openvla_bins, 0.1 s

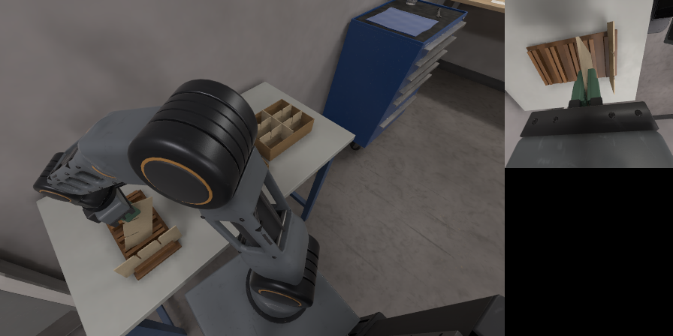R -303 112 574, 15 50 85, 68 58 -45, 2. Base. Camera 698, 0 -61 -79

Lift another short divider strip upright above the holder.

123 133 127 139 138 120 0 128 128 128
